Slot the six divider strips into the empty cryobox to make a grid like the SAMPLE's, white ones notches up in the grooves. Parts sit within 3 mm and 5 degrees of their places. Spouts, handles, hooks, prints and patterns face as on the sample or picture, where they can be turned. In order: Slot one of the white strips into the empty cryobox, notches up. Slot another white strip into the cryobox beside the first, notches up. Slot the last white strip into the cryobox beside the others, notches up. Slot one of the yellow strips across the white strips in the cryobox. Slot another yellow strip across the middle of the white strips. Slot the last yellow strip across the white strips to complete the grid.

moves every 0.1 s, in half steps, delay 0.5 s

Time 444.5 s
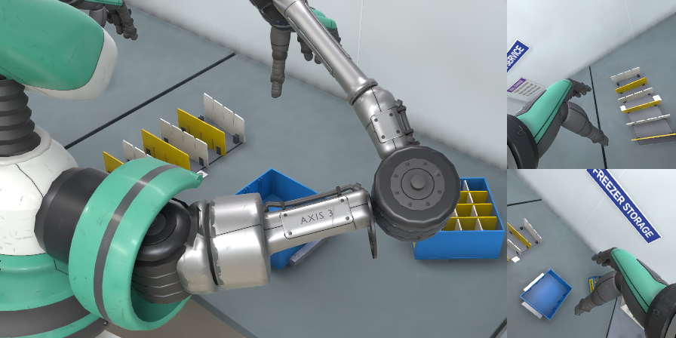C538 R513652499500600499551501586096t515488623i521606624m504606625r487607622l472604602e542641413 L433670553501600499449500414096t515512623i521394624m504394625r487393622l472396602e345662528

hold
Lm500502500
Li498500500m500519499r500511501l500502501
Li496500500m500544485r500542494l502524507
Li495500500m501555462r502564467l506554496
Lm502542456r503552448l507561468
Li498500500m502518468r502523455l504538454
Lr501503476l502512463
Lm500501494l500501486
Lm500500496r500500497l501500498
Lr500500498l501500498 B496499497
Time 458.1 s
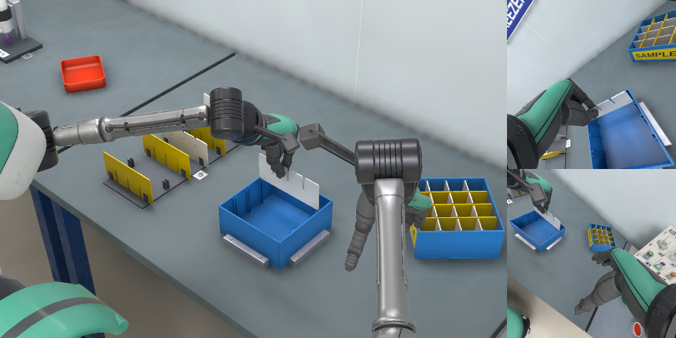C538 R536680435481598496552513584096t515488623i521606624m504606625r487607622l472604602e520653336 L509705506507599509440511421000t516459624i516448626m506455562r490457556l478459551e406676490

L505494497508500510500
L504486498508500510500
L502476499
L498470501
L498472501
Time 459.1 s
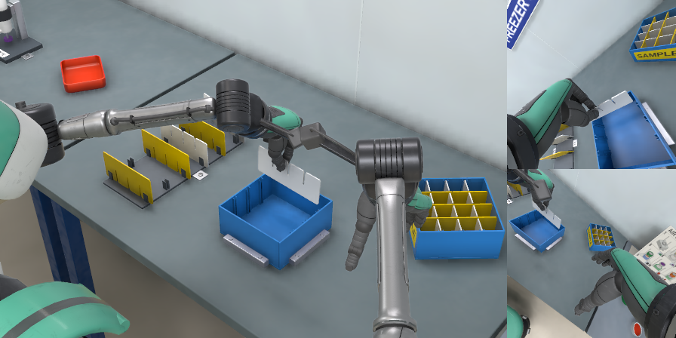C538 R536680436481598496552513584096t515488623i521606624m504606625r487607622l472604602e520653336 L509700506502599513440511421000t516460625i517448626m506455562r490457556l478459551e409672489

L499508498497502504500
L501518497494506506500
L502518499493506504500
L502510499
L500508500
L500512500
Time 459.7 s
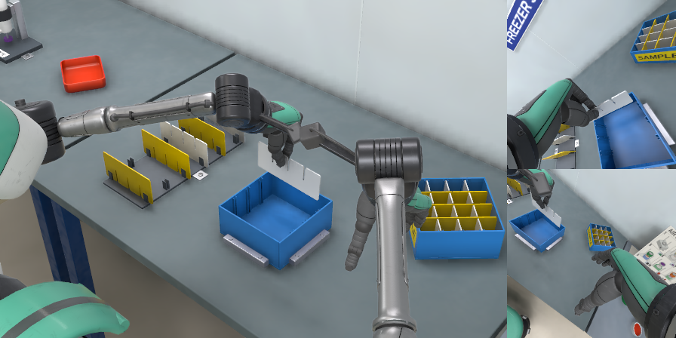C538 R536680436481598496552513584096t515488623i521606624m504606625r487607622l472604602e520653336 L509699506501599512439511421000t516460625i517448626m506455562r490457556l478459551e409671490

L502514499
L503512496
L501512497499500498500
L499512498498500496500
L496512502497500495500
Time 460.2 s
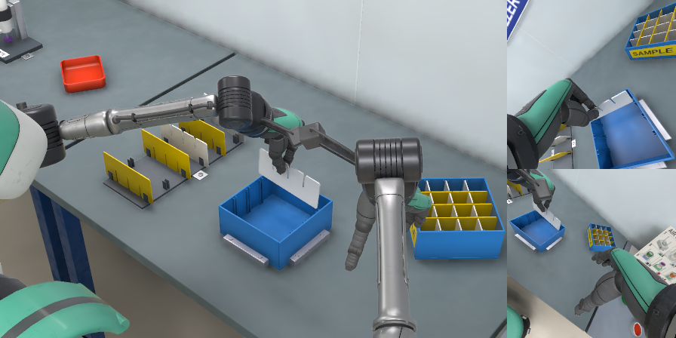C538 R536680436481598496552513584096t515488623i521606624m504606625r487607622l472604602e520653336 L509702506499600509437506423000t516460625i517448626m506455562r490457556l478459551e410672489

L496510505494500494500
L496510505494500494500
L496506502495500496500t501490496i501508497
hold
hold
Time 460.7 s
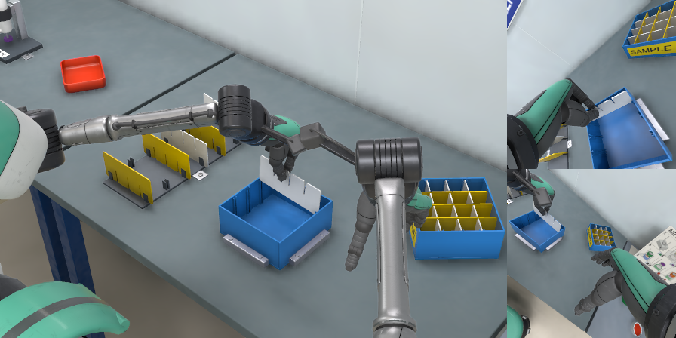C538 R536680436481598496552513584096t515488623i521606624m504606625r487607622l472604602e520653336 L509706506501600508437507423000t516460625i517448626m506455562r490457556l478459551e409674489

L500500500
Li501505498
hold
hold
L500504500498500501500
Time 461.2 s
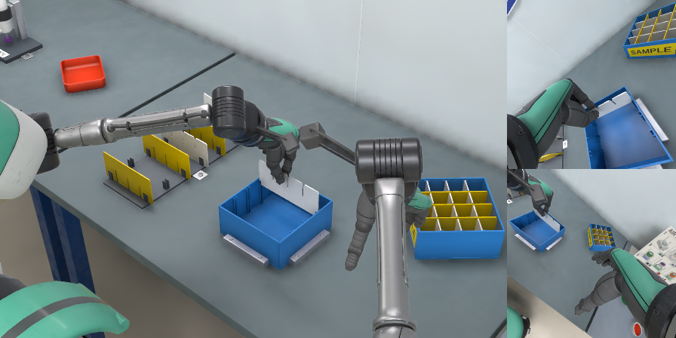C538 R536680436481598496552513584096t515488623i521606624m504606625r487607622l472604602e520653336 L509708506504600504437506422000t516461625i517450625m506455562r490457556l478459551e407676490

L501512502496500505500
L502522504494500506500
L503528501496500505500
L500536500e501506497
L500538500
L500530500
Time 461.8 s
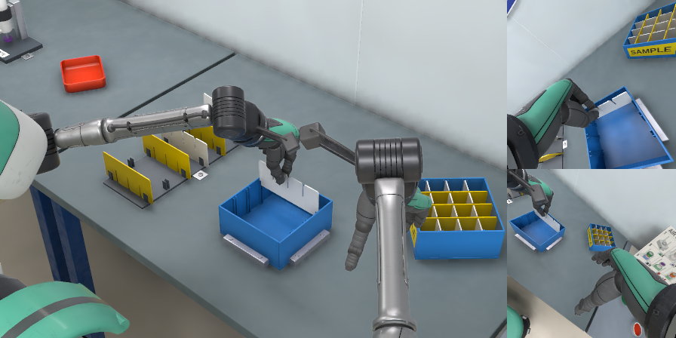C538 R536680436481598496552513584096t515488623i521606624m504606625r487607622l472604602e520653336 L509708506504600504437506422000t516462624i517450625m506455562r490457556l478459551e407676489

L500522500t503488496
L500512500
L500506500
L500502500
hold
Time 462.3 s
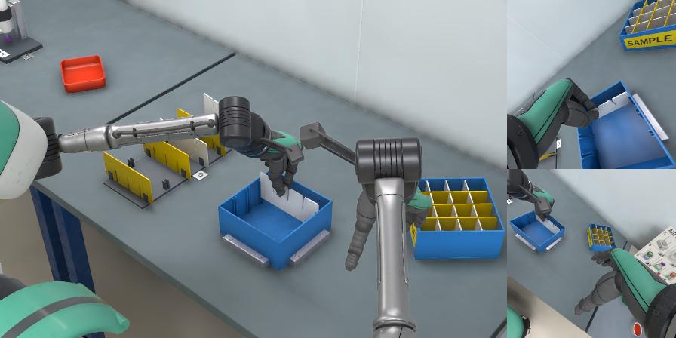C538 R536680436481598496552513584096t515488623i521606624m504606625r487607622l472604602e520653336 L509716507501600501437501422000t515462624i517450625m506455562r490457556l478459551e408678488

hold
Lt501494498i500502499
L500500500t500501500i500499500
L500498500
Lt500501500i500498501
L499496498t500501500i499497501
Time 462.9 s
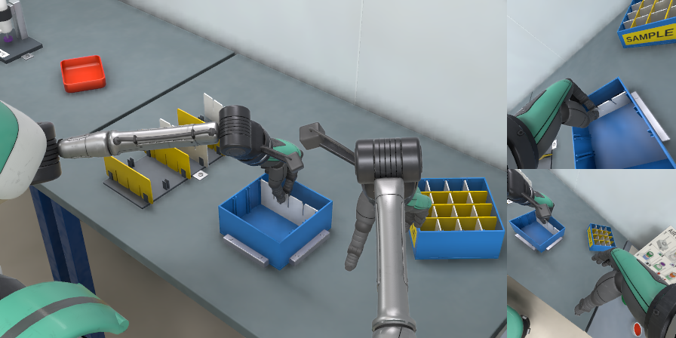C538 R536680436481598496552513584096t515488623i521606624m504606625r487607622l472604602e520653336 L509719507501600501437502422000t516462625i517450625m506455562r490457556l478459551e408679488

L499494498t500502499i499496501
L498484501t500508499i498487500m500501504r500502503l500501501
L498470501t500508500i498485501m500501506r500503504l500502505
L496446502t500505500i499489500m500500506r500502507
L492432507t500499500i500497499m500500504
L473442526r500500504l501500502
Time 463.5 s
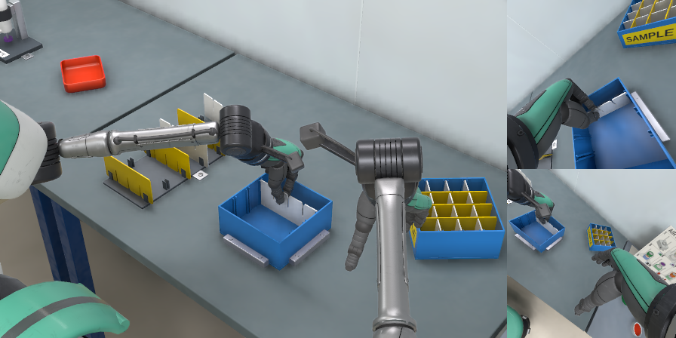C538 R536680436481598496552513584096t515488623i521606624m504606625r487607622l472604602e520653336 L509719507501600501437501422000t515464625i517449626m506455562r490457556l478459551e408679488

L453464544500502500500i500502499m500500502l501500502
L433484561501502497500m500500502r500500502e434498538
L424494569503504496500m500500502r500500502l500500502
L420498571m500500502l500500502
L420500571502502499500m500500502
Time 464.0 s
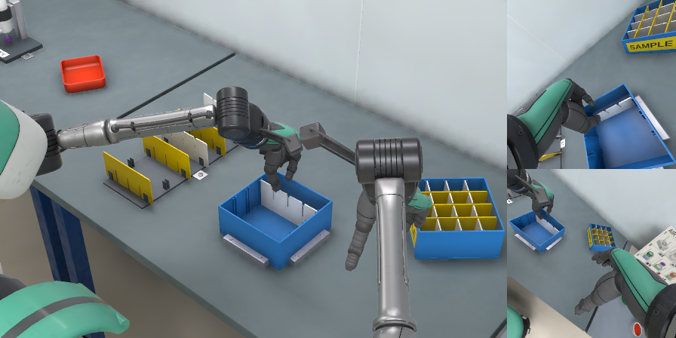C538 R536680436481598496552513584096t515488623i521606624m504606625r487607622l472604602e520653336 L509709507501600501437502422010t515471624i515435626m506456569r490460563l478461556e407676489

L420500571504502498500m500500502
L421500573504504498500
L423500572504504498500m500500501e427492512
L422500570
L420498571504502498500
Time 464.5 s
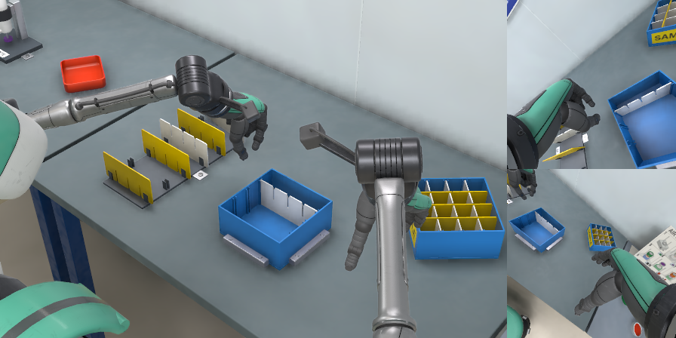C538 R536680436481598496552513584096t515488623i521606624m504606625r487607622l472604602e520653336 L493704523503600503436504424008t515469624i515437625m506456572r490460566l478461559e391675498

L424502569
L436512558502502499500
L452524542502502499500
L474528523
L490524510
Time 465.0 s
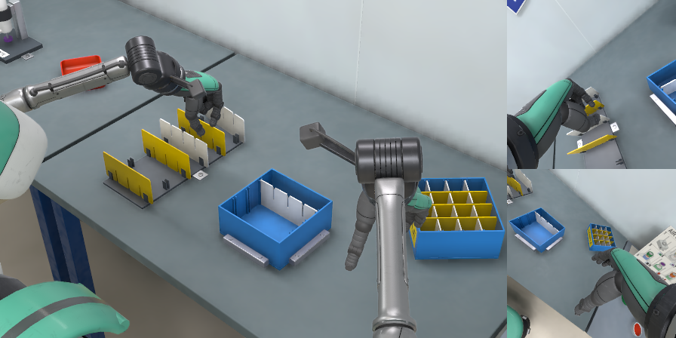C538 R536680436481598496552513584096t515488623i521606624m504606625r487607622l472604602e520653336 L473704542505600505434507425007t515469624i515437625m506456574r490460566l478461559e372675502

L498516501
L500512500
hold
hold
hold
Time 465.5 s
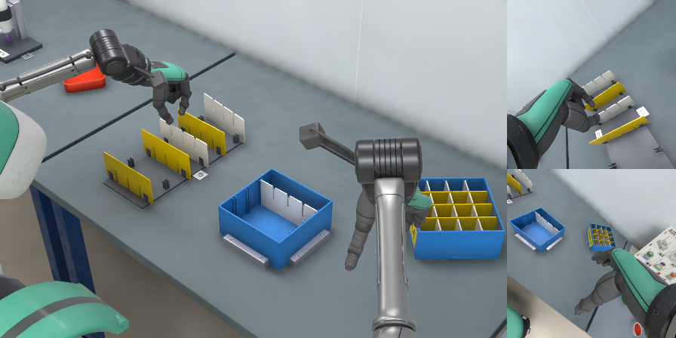C538 R536680436481598496552513584096t515488623i521606624m504606625r487607622l472604602e520653336 L458708555506600507433509427007t515469624i515437625m506456574r490460566l478461559e361675501

L502506499t500498500i500502500
L503514501t499496500i500504500
L501524502
L500526500t500496500i501504500
L500526500t500496500i500504500
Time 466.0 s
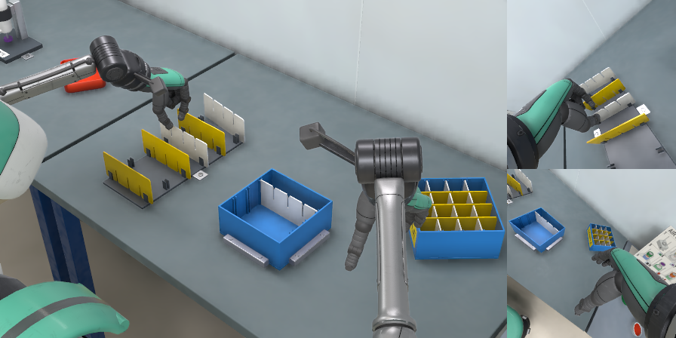C538 R536680436481598496552513584096t515488623i521606624m504606625r487607622l472604602e520653336 L458711556506600507433509427007t515469624i515437625m506456574r490460566l478461559e361676501

L500520500t500496500i500504500
L500510500t500496500i500505500
Lt500496500i500505500
Lt500496500i501505500
Lt500500499i500502499
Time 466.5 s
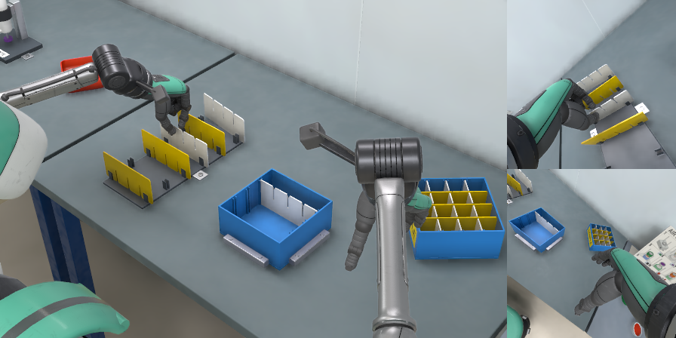C538 R536680436481598496552513584096t515488623i521606624m504606625r487607622l472604602e520653336 L459716556506600507433510427001t515465624i516442625m506456574r490460566l478461559e361678501

Lt501495498i501506497m500500499r500500499l501500499
Lt501492497i501508497m500500497r500500497l501500497
Lt501490497
L499498498m500500497r500500497
L499486498t501491497m500500497r500500497l501500498
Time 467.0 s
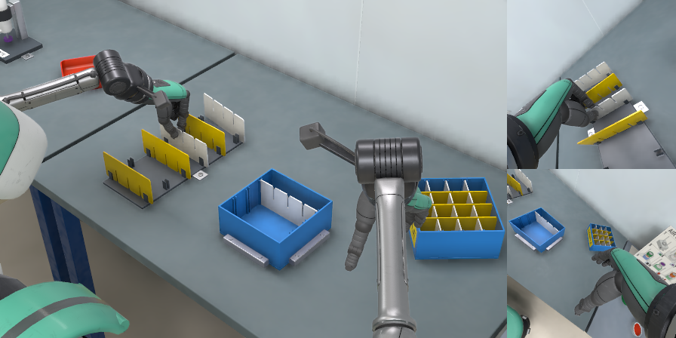C538 R536680436481598496552513584096t515488623i521606624m504606625r487607622l472604602e520653336 L459718556506600507433510427000t515461625i516446626m506456574r490460566l478461559e361679500

L499468498m500500497l501500498
L499438498m500500497r500500497l500500498e498476508
L499418498i501504498m500500497r500500497l500500498e501468511
L503410494
L514416483i501504498m500500497r500499497l500499498
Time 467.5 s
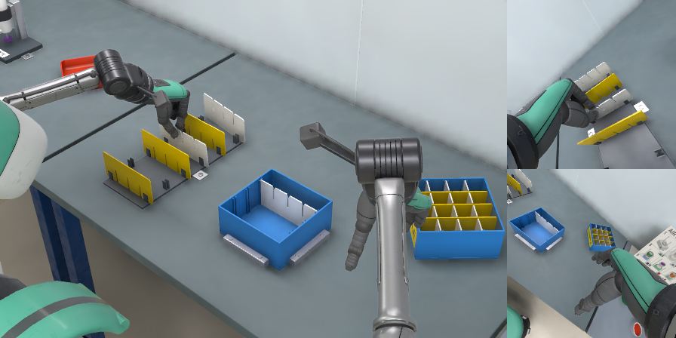C538 R536680436481598496552513584096t515488623i521606624m504606625r487607622l472604602e520653336 L459718556506600507433509427000t515461624i517449625m506456571r490460563l479461557e361679500

L534442458500498500500
L555468434501496502500
L569490417i500504498m500499498r499499499l500499499
L574494414501496502500
L573500412501496502500e562502496
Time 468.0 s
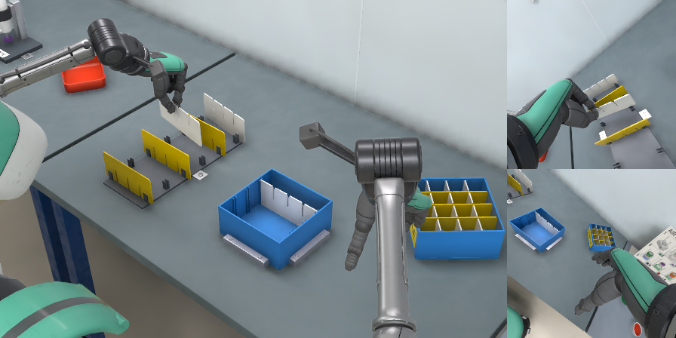C538 R536680436481598496552513584096t515488623i521606624m504606625r487607622l472604602e520653336 L459700555506600507433510427000t515462624i517450625m506456566r490460559l479461553e361673502

L570500412503496501500t502491497i501503498r500499499l500499499e562500493
L570500412503496501500e569500489
L572500411501496502500e575500484
L573498412501496502500
L571498413501496502500
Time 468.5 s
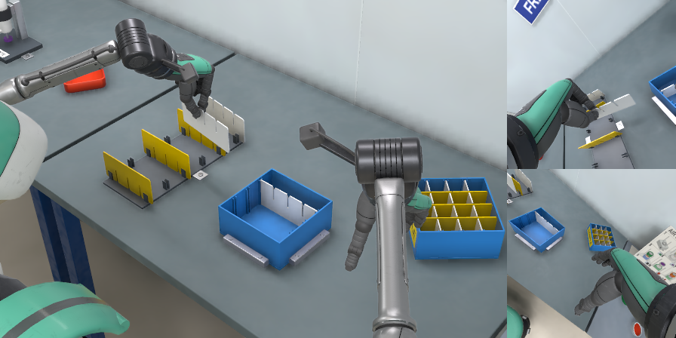C538 R536680436481598496552513584096t515488623i521606624m504606625r487607622l472604602e520653336 L474694536505600508435509425000t515462624i517450625m506455563r490458557l478459552e372673502

L565502419501498502500
L556504431501498502500
L539514454
L519522476
L505520493
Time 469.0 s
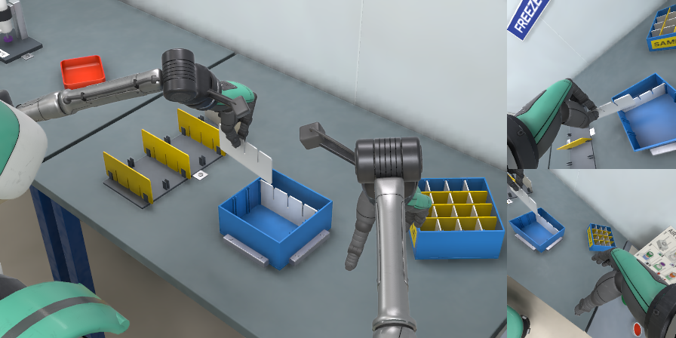C538 R536680436481598496552513584096t515488623i521606624m504606625r487607622l472604602e520653336 L492694513503599510438510422000t515462624i517450625m506455563r490458556l478458551e391673499

L501514497502500499500
hold
hold
hold
hold
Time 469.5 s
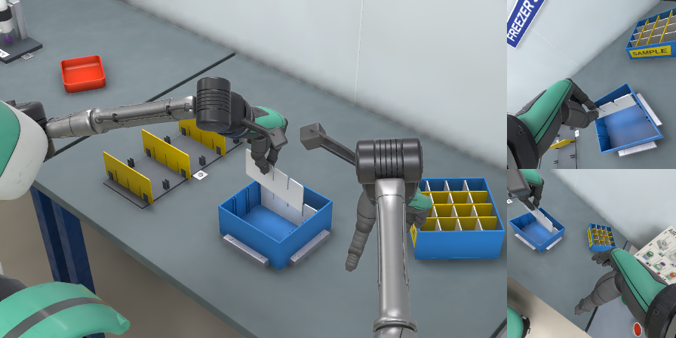C538 R536680436481598496552513584096t515488623i521606624m504606625r487607622l472604602e520653336 L502698500502599510439509422000t515462624i517450625m506455563r490458556l478458551e404673492

L502506504496494502500
L503512505494488506500
L502512504496490505500t503490497i500503498r500499500
L503508501498496501500e504494500
L500510500
L498512501
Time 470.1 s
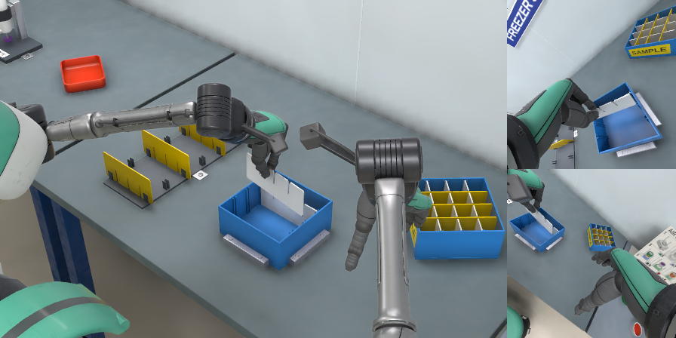C538 R536680436481598496552513584096t515488623i521606624m504606625r487607622l472604602e520653336 L503699500502599511439510422000t515462624i517450625m506455563r490458556l478458551e404674492

L501514497
L503510496
L503510496499500498500
L498514501496500497500
L496514502495500496500
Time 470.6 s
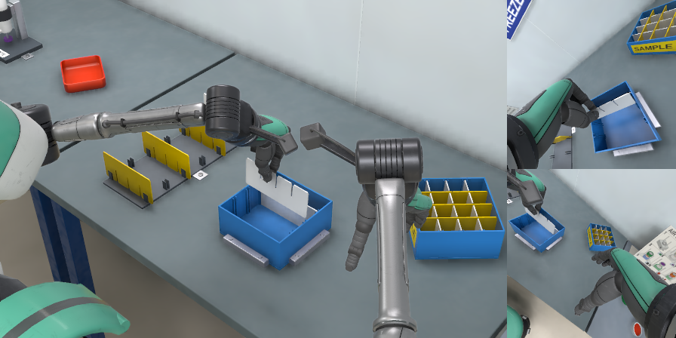C538 R536680436481598496552513584096t515488623i521606624m504606625r487607622l472604602e520653336 L503702501499600508443506418000t515462624i517450625m506455563r490457556l478458551e406674491

L495512503494500494500
L495508503494500494500
L497506504495500496500
hold
hold
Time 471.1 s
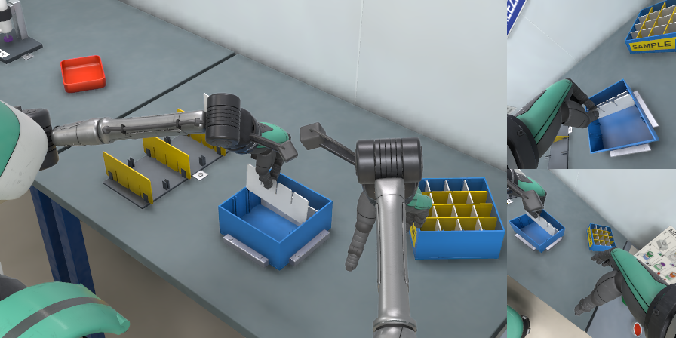C538 R536680436481598496552513584096t515488623i521606624m504606625r487607622l472604602e520653336 L503705500500600507443506418000t515462624i517450625m506455563r490457556l478458551e406676491

hold
L500510500
L500522500498502501500
L500536500
L500542500
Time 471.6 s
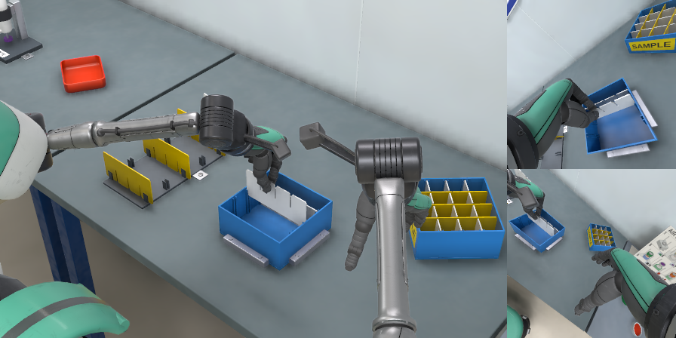C538 R536680436481598496552513584096t515488623i521606624m504606625r487607622l472604602e520653336 L503708501504600503443505418000t515462624i517450625m506455563r490457556l478458551e403678491

L499540498
L499530498
L499518498
L500510500
hold
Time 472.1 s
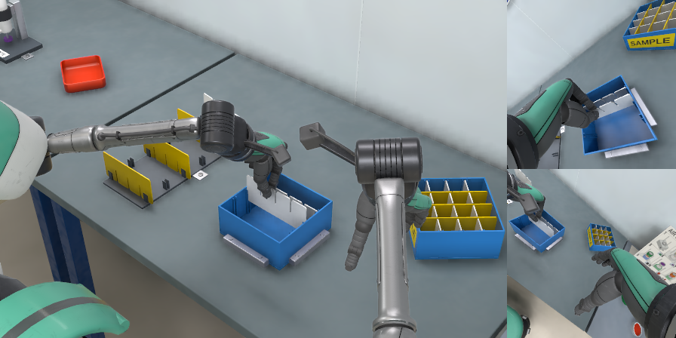C538 R536680436481598496552513584096t515488623i521606624m504606625r487607622l472604602e520653336 L503712501503600502443504418000t515462624i517450625m506455563r490457556l478458551e403679491

hold
hold
Lt501495499i500501500
L499500498t500501500i500499500
hold
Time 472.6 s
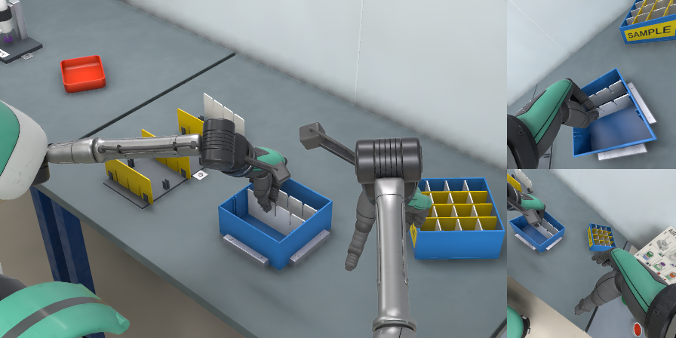C538 R536680436481598496552513584096t515488623i521606624m504606625r487607622l472604602e520653336 L503719501504600503443504418000t515462624i517450625m506455563r490457556l478458551e402682490

L500498500t500502500i500499500
Lt500502500i499497501
L499494498t500502500i499496501
L497482499t501508500i498485501m500501504r500502503l500502503
L498466501t500508500i498486500m500501506r500503504l500501503
L498444508500502500500t500505500i499491499m500500506r500501505l501502506e503472510
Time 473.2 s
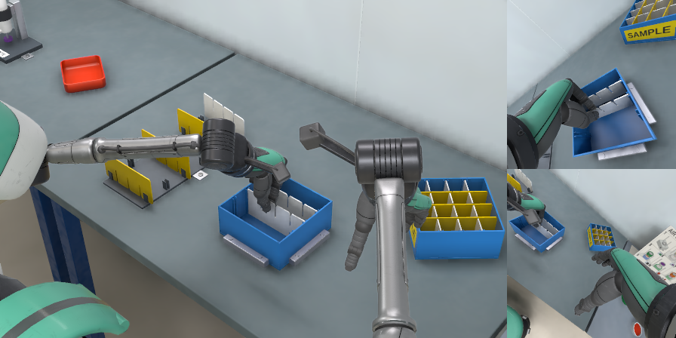C538 R536680436481598496552513584096t515488623i521606624m504606625r487607622l472604602e520653336 L503719501504600503443504418000t515463625i517449625m506455563r490457556l478458551e402682490

L494430519t499500500i500498499m500500503r500501503l501500504e499464514
L483444548500504500500t500497500m500500502l500500503
L471472577500508500500m500500502r500500502l500500502
L463492600502510499500m500500502r500500502
L461496608502510499500m500500502r500500502
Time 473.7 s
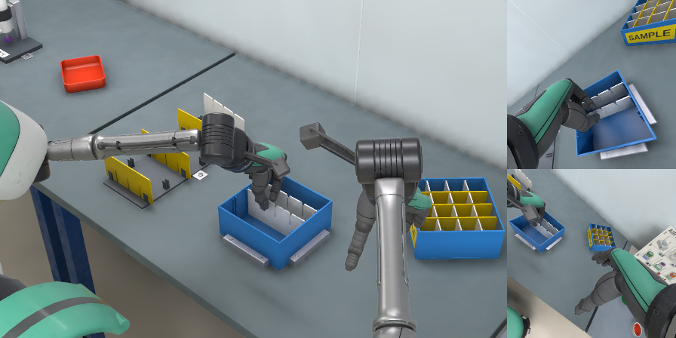C538 R536680436481598496552513584096t515488623i521606624m504606625r487607622l472604602e520653336 L503715501503600502443504418007t515470625i515439626m506456566r490459558l478459553e402681490

L461500608502510499500m500500502r500500502l500500501
L461500608504512498500m500500502r500500502
L461500608504512498500m500500502r500500502e472486515
L462500610502510499500l501501501e482482512
L462498610502510499500r500500501e490482508
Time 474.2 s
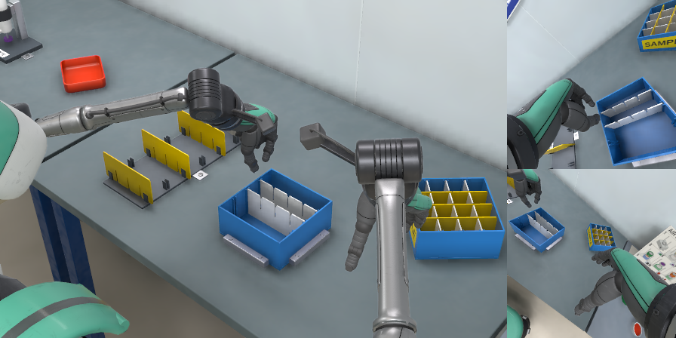C538 R536680436481598496552513584096t515488623i521606624m504606625r487607622l472604602e520653336 L498704515504600503438505421008t515469625i515437625m507456571r490460563l478460558e397676495

L461500608504510498500
L461498608504510498500
L464500604502512499500
L468510592502510499500
L476520572502508499500
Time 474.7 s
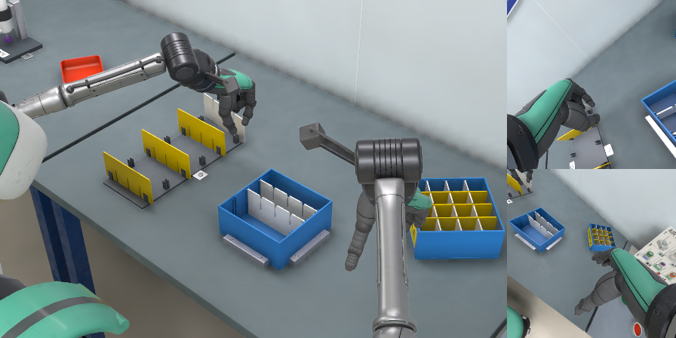C538 R536680436481598496552513584096t515488623i521606624m504606625r487607622l472604602e520653336 L489704544505600504431506428007t515469625i515437625m507456573r490460565l478460559e389673499

L486528542
L494528515503502501500
L499522503
L500512500
L502504499
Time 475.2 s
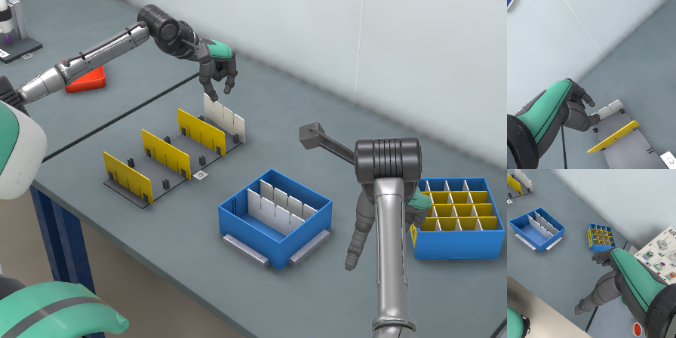C538 R536680436482598496552513584096t515488623i521606624m504606625r487607622l472604602e520653336 L480705572507600504424508435007t515469625i515437625m507456574r490460566l479461560e395666499

L500502500
hold
hold
L502510504t500496500i500503500
L504522503t500494500i500505500
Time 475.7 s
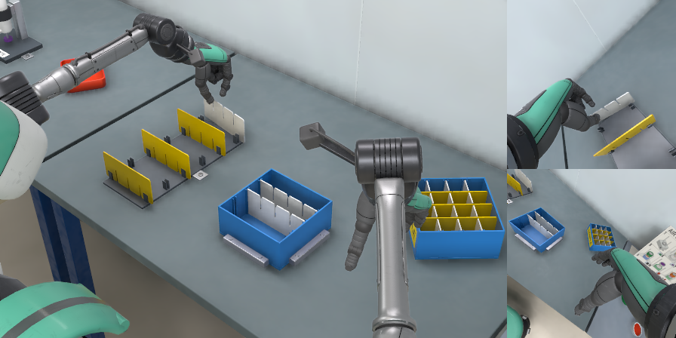C538 R536680436481598496552513584096t515488623i521606624m504606625r487607622l472604602e520653336 L478711577507600505423509437007t515469625i515437625m507456574r490460566l479461560e402664496

L504530498
L499528498t500494500i501505500
L497518499t500495500i501505500
Lt500495500i501505500
Lt500496500i501505500
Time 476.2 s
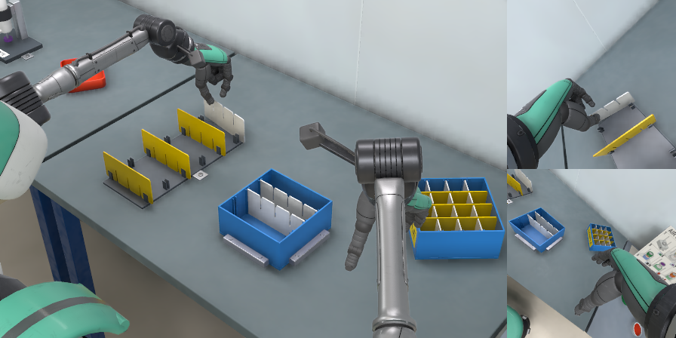C538 R536680436481598496552513584096t515488623i521606624m504606625r487607622l472604602e520653336 L478712578507600505423509437006t515468625i515437625m507456574r490460566l479461560e404663495

Lt500496499i500503499
Lt501492497i501507497m500500498r500500498l500500498
Lt501490496i501508496m500500497r500500497
Li502509497m500500497l501500497
L500496500m500500497r500500497
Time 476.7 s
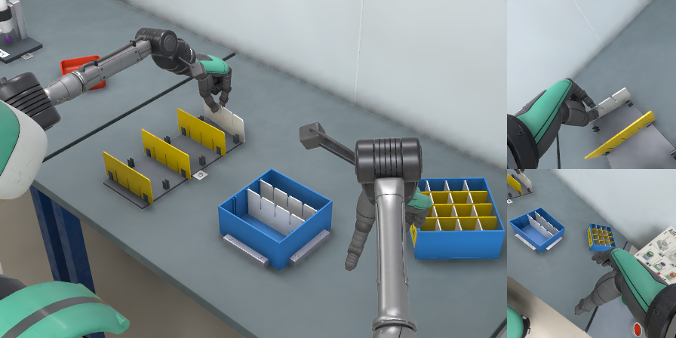C538 R536680436481598496552513584096t515488623i521606624m504606625r487607622l472604602e520653336 L478718578507600505423509437000t515460625i516445626m507456574r490460566l479461560e407662493

L500486500m500500497r500500497l501499497
L501472502i501510496m500500497
L501448502m500500497r500500497l500500498e482490512
L501426502m500500497l500500498e470490516
L502416495i501509497m500500497r500499497l500500498e464488517
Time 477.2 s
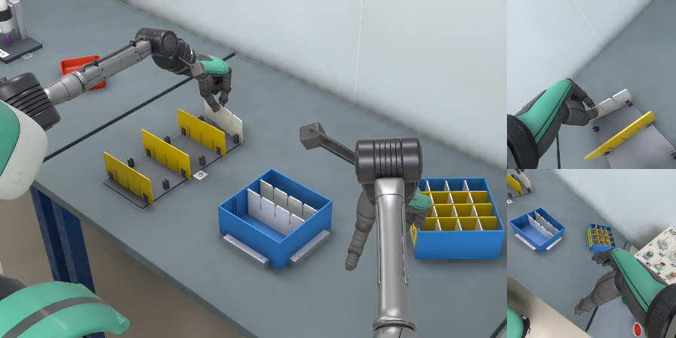C538 R536680436481598496552513584096t515488623i521606624m504606625r487607622l472604602e520653336 L478718578507600505423509437000t515458624i516446625m507456571r490460563l479461558e407662493

L503418485500498500500e463490520
L509438463500496500500m500499497l500499498
L512464443500496500500r499499498
L516486425500494500500
L524494410500492500500
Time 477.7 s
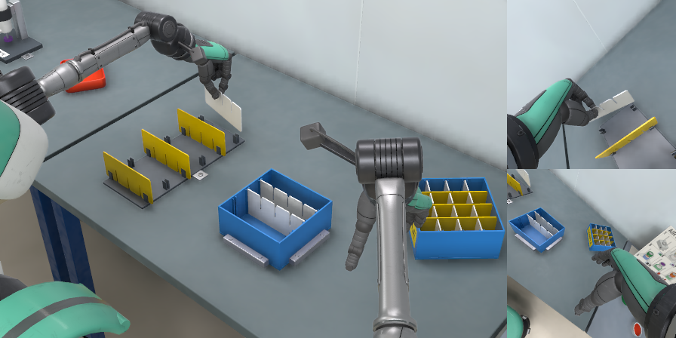C538 R536680436481598496552513584096t515488623i521606624m504606625r487607622l472604602e520653336 L479708578507600506423509437000t515458624i517446625m507456566r490460560l479460554e404660495

L526500397501492502500r500498499l500499499
L527498394501492502500
L527498394501492502500
L527500394500492500500
L527498394500492500500
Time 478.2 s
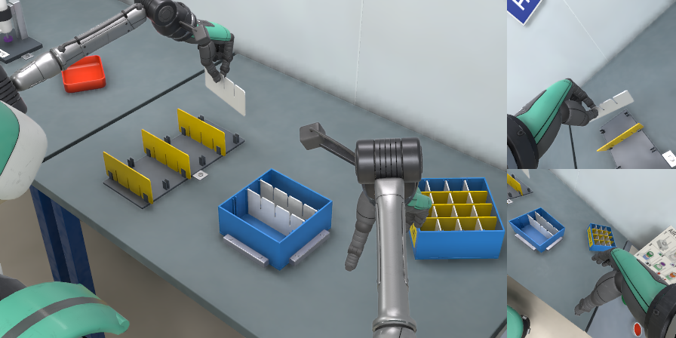C538 R536680436481598496552513584096t515488623i521606624m504606625r487607622l472604602e520653336 L481694567506600506425509434000t515458624i516446626m507455563r490459557l479459551e391663501

L527498394499492503500e519502494
L527498394499492503500e528496494
L528498396501492502500
L526500397501492502500
L525500395499490503500
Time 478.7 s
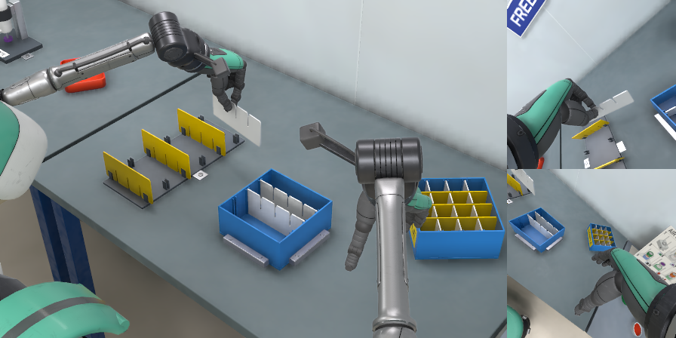C538 R536680436481598496552513584096t515488623i521606624m504606625r487607622l472604602e520653336 L487694540505600509431509429000t515458624i516446626m507455563r490457556l478458550e386669501

L524502402499492503500e545496482
L522504415501494502500e541492484
L515510439501496502500e529496486
L509518466
L501520486500498500500
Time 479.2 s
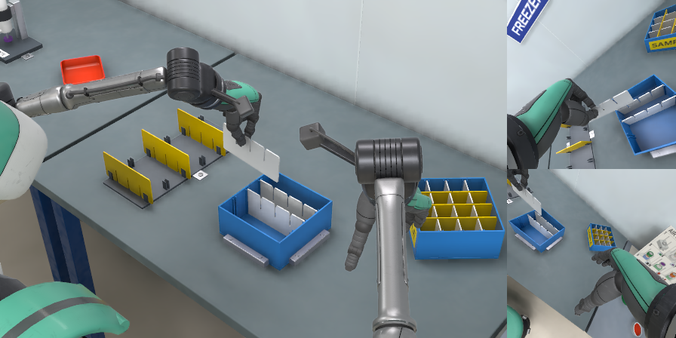C538 R536680436481598496552513584096t515488623i521606624m504606625r487607622l472604602e520653336 L493694513503599510436509424000t515458624i516446626m507455563r490457556l478458550e392670499

L500516496
L500508500
hold
hold
hold
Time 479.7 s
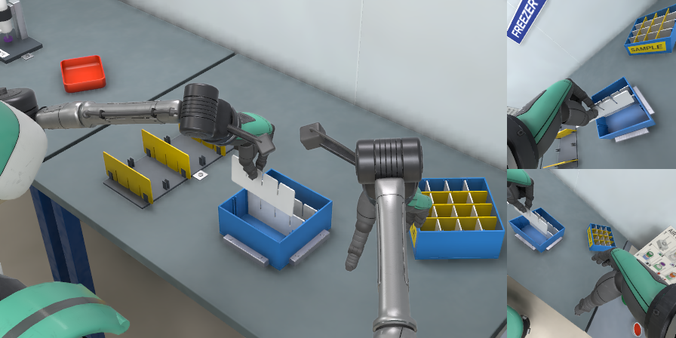C538 R536680436481598496552513584096t515488623i521606624m504606625r487607622l472604602e520653336 L497697494501599511440509420000t515458624i516446626m507455563r490457556l478458550e401669495

L497506499497504499500
L497512499497508499500
L497514499
L499510498500504500500
L500510500
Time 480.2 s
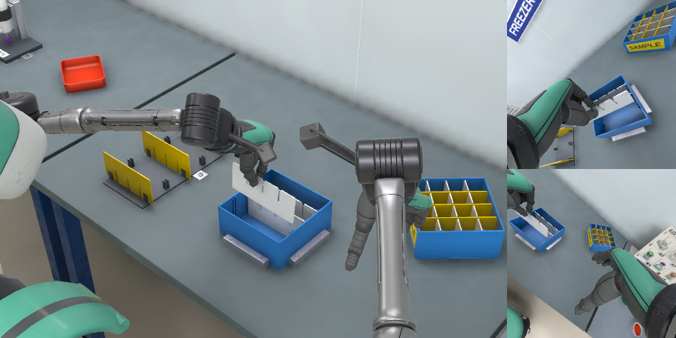C538 R536680436481598496552513584096t515488623i521606624m504606625r487607622l472604602e520653336 L497699494501599511441509420000t515458624i516446626m507455563r490457556l478458550e401671495

L500512500
L502512499
L503510496
L501512497499500498500
L498514501498500496500
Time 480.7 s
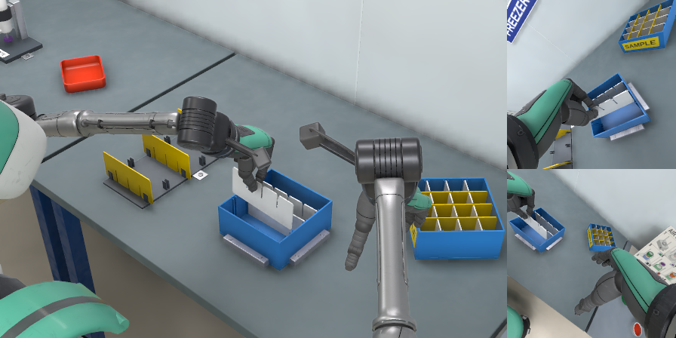C538 R536680436481598496552513584096t515488623i521606624m504606625r487607622l472604602e520653336 L497702493502600509437508422000t515458624i516446626m507455563r490457556l478458550e400672495

L496514502495500496500
L495512503494500494500
L496508502494500494500
L498504501497500495500
L498500501
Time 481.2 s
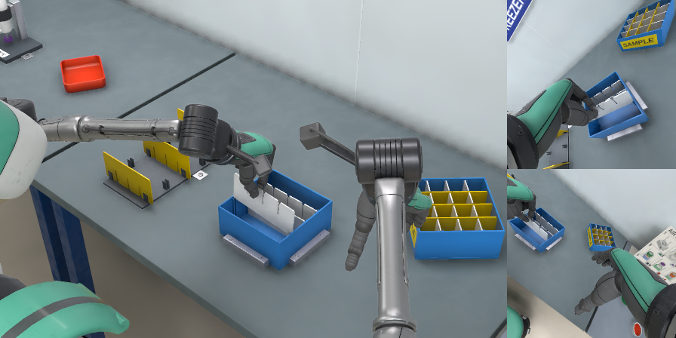C538 R536680436481598496552513584096t515488623i521606624m504606625r487607622l472604602e520653336 L497705493502600509438508422000t515458624i516446626m507455563r490457556l478458550e399674495

hold
hold
L500500500
hold
hold
